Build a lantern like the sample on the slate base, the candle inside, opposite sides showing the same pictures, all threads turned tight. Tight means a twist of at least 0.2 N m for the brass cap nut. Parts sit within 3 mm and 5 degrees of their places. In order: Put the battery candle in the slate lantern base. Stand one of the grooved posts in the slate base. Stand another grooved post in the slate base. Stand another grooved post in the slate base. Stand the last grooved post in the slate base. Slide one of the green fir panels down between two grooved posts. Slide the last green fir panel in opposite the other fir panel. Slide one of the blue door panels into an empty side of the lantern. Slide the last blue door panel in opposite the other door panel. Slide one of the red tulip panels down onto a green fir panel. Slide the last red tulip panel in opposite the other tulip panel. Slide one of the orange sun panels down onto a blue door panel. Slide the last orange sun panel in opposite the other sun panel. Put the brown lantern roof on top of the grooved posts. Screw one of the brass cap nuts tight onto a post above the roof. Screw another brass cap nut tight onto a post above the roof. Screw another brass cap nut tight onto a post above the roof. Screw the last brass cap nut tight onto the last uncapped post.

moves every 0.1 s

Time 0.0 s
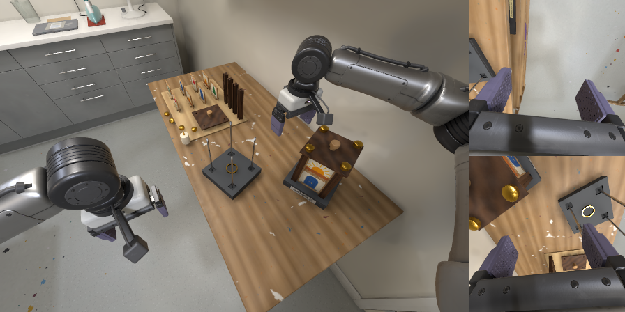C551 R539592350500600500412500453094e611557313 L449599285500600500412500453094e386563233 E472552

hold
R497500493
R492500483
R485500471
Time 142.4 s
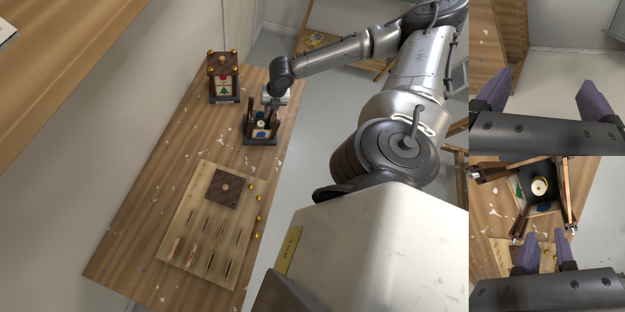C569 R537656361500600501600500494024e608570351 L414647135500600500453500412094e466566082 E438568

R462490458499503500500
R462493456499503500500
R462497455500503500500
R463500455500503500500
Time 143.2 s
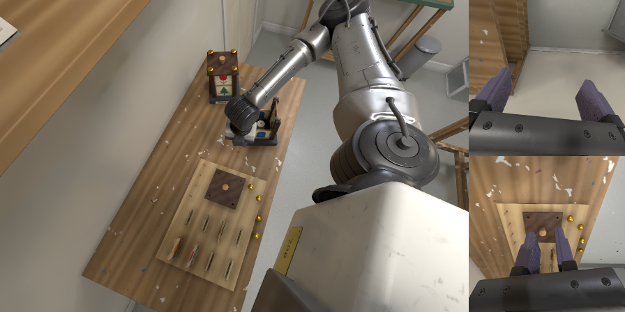C569 R505654321500600501599500484024e567574366 L414647135500600500453500412094e466566082 E438568

R468508451499503500500e429514501
R469508451499503500500e429515495
R470509452500503500500e432518490
R471510451500503500500e433521483
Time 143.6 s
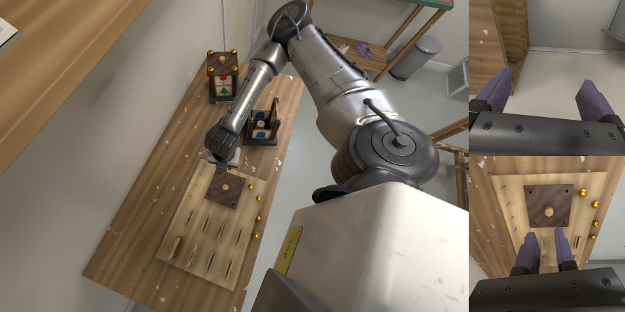C569 R492658301500600500598500480024e538581365 L414647135500600500453500412094e466566082 E438568

R472511450500503500500e437522479
R473511450500503500500e441524473
R474512450500503501500e446524469
R475513449499503501500e449524464
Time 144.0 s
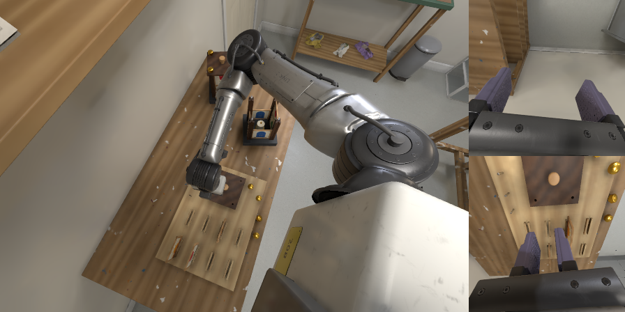C569 R482662283500600501597500476024e513590354 L414647135500600500453500412094e466566082 E438568

R476514449499503500500
R477515449500504500500
R478516448500503500500
R479517448500503500500
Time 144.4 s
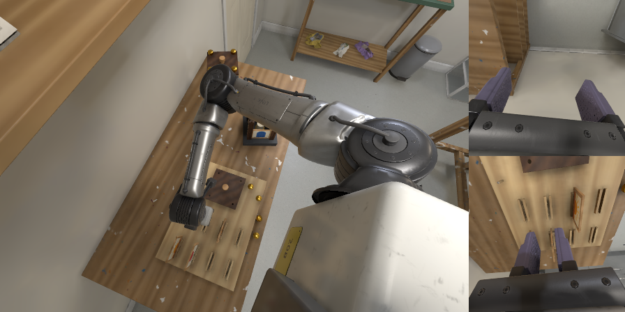C569 R471669259501600500596499471024e494601337 L414647135500600500453500412094e466566082 E438568

R480518448500503500500
R481518449500503501500
R483520449499503501500e479519451
R484522452499503501500
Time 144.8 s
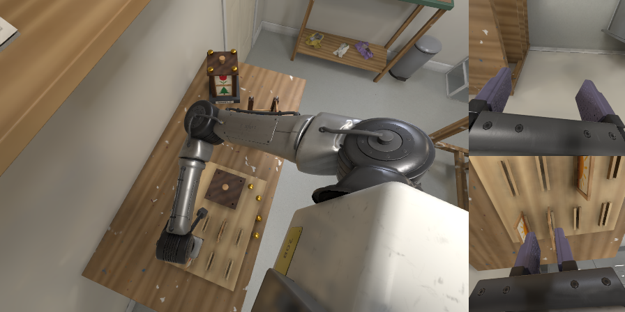C569 R464676240500600500594500467024e484610317 L414647135500600500453500412094e466566082 E438568

R488523461500502500500
R492521473500502500500
R496513487
hold
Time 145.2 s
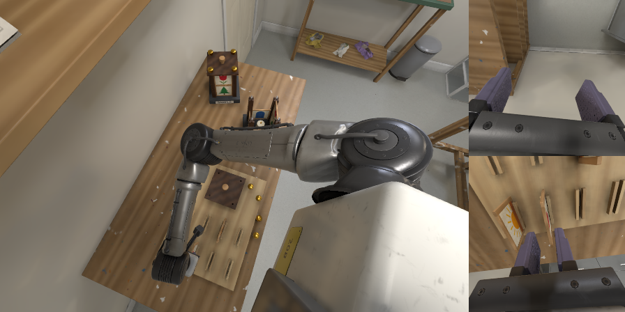C569 R460684228500600500594500465024e481616304 L414647135500600500453500412094e466566082 E438568

hold
hold
R500515500
R500529500
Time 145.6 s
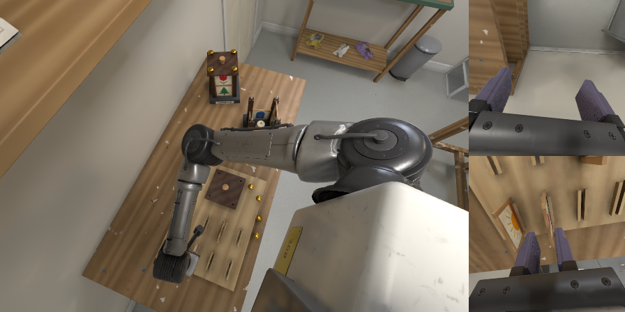C569 R460688228500600500594500465024e481617303 L414647135500600500453500412094e466566082 E438568

R501532500
R500523500
R499512501
hold
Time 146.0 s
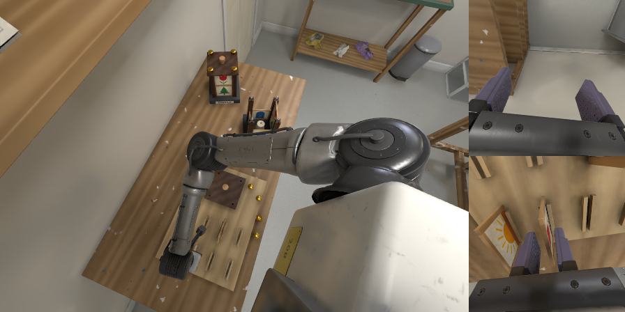C569 R460696228500600500594500465024e484622301 L414647135500600500453500412094e466566082 E438568

hold
R500500500500500500476
hold
hold
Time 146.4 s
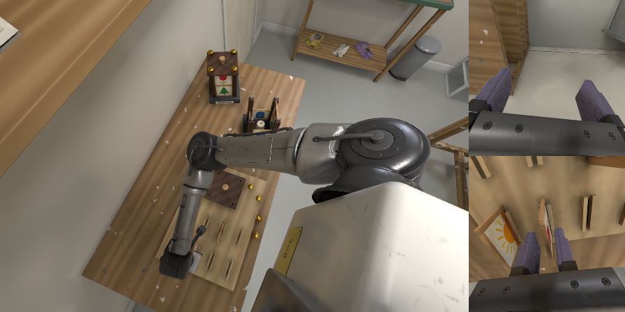C569 R460696228500600500594500465020e484622301 L414647135500600500453500412094e466566082 E438568

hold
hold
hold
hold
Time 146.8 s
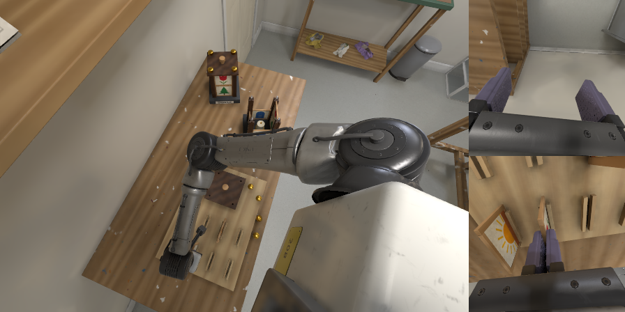C569 R460696228500600500594500465004e484622301 L414647135500600500453500412094e466566082 E438568

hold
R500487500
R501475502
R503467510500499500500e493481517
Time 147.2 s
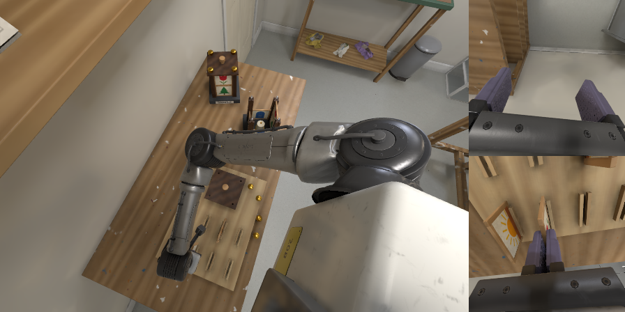C569 R461690228500600500594500465005e483620302 L414647135500600500453500412094e466566082 E438568

R507467519500498500500
R513468531500497500500
R517471540500497500500
R519473546500497500500
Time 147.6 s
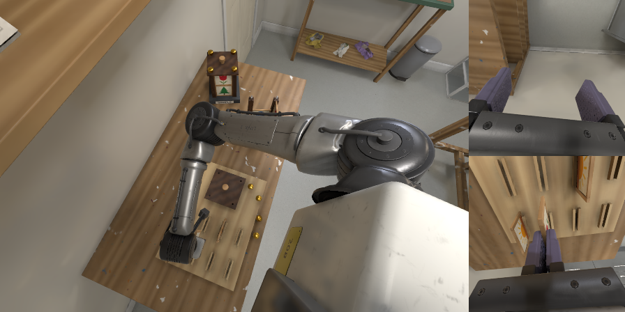C569 R465678239499600500595500468005e484611317 L414647135500600500453500412094e466566082 E438568

R519475548501496499500
R519478548501496499500
R520479548500497499500e526474545
R521480549500497500500e531473545
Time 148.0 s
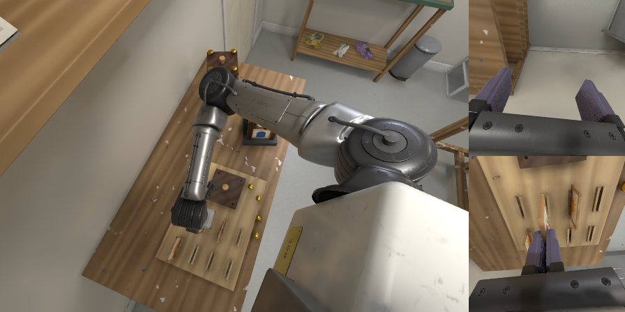C569 R473668259500600500596500473004e494601336 L414647135500600500453500412094e466566082 E438568

R520481550500497500500e536473543
R520482549500497500500e540473540
R520483550500497499500
R521484550501496499500
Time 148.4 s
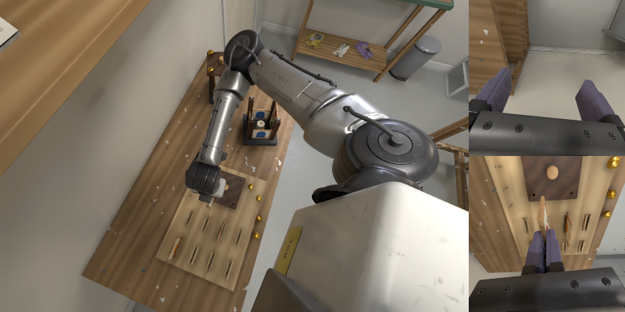C569 R483660283500600500598500478004e510590353 L414647135500600500453500412094e466566082 E438568

R521484550501496500500
R521484551500497500500
R520485551500497500500
R520485551500497500500
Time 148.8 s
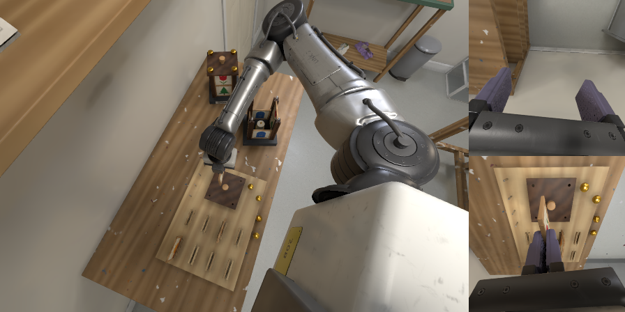C569 R492653304500600500599500483004e534580364 L414647135500600500453500412094e466566082 E438568

R520486550500497500500
R521486551500497500500
R521487551501497500500e560483501
R521487552501497500500
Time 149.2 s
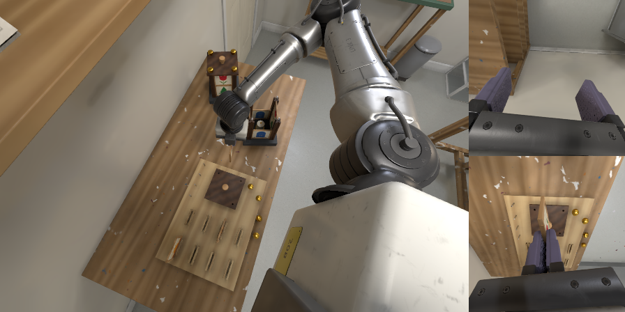C569 R499648322500600500599500487004e561572367 L414647135500600500453500412094e466566082 E438568

R521488551500496500500
R522489551500496499500
R521490551501496499500
R520490552501497500500
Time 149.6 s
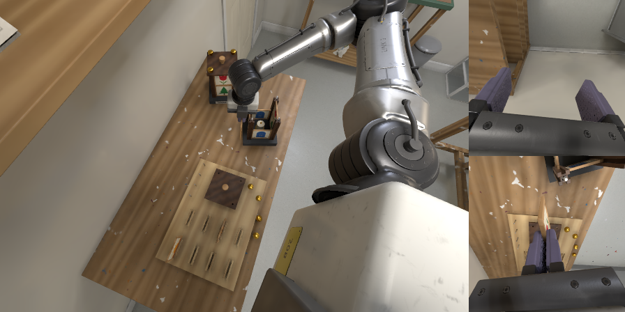C569 R509643346500600500600500493004e582570363 L414647135500600500453500412094e466566082 E438568

R521492552500497500500
R522494552500497500500
R520497550501497500500
R516503540501497500500
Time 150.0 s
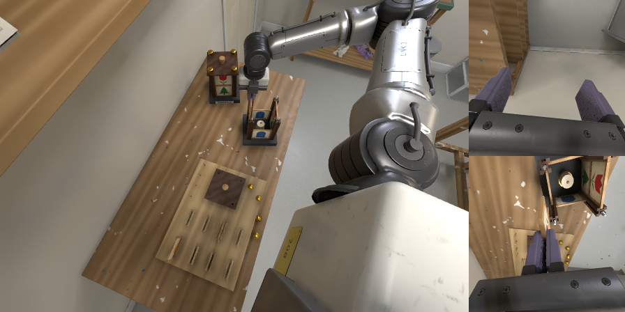C569 R518641367500600500600500496004e595569358 L414647135500600500453500412094e466566082 E438568

R511508527
R505507513
R502503504500499500500
R500500500
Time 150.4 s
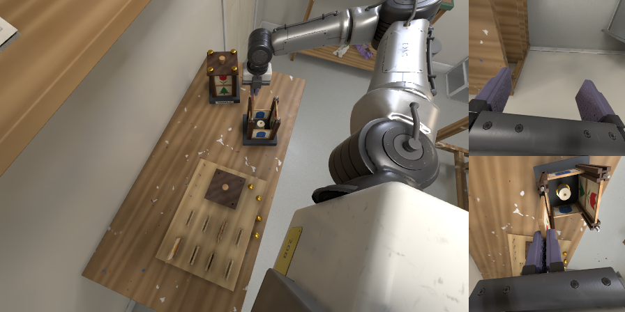C569 R520643372500600500600500499004e596570358 L414647135500600500453500412094e466566082 E438568

hold
hold
hold
R500508499503501500500
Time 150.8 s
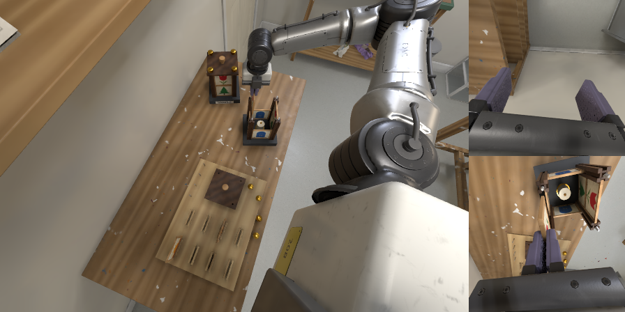C569 R520643372500600500600500498004e596570358 L414647135500600500453500412094e466566082 E438568

R499515498506501500500
R500517498505501500500
R500513498503500500500
R500510499
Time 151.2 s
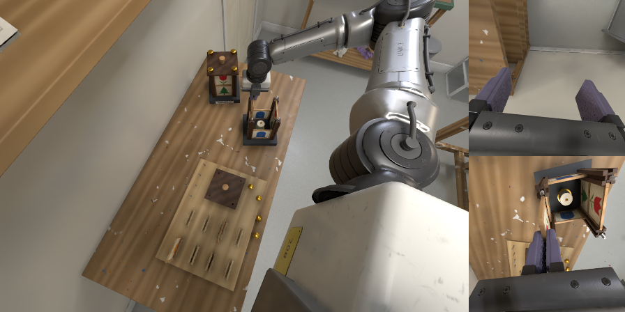C569 R520649371500600506600500497004e594570359 L414647135500600500453500412094e466566082 E438568

R500507499501500500500
R500504498
R500502497
R500502499497500500500
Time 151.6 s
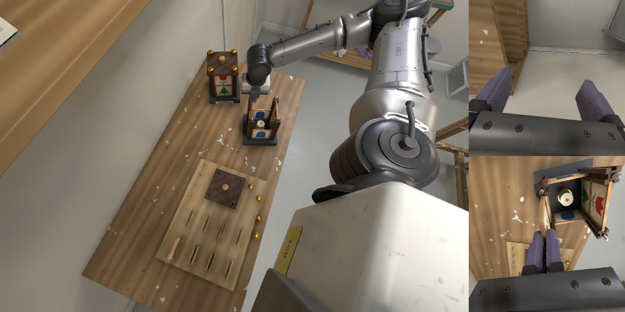C569 R520651370500600507600500497004e594570359 L414647135500600500453500412094e466566082 E438568

R500502503495500500500
R500503504495500500500
R500502503496500500500
hold
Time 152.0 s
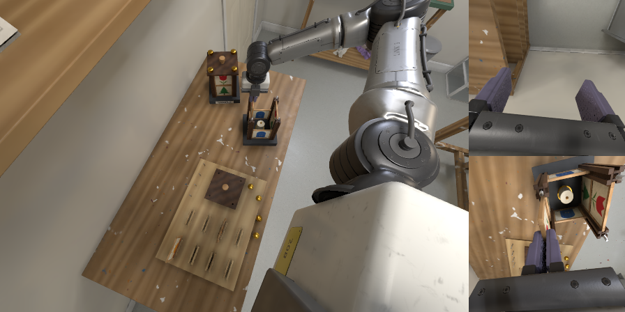C569 R520652371500600501600500497004e593570359 L414647135500600500453500412094e466566082 E438568

R500500501
hold
hold
R500516500
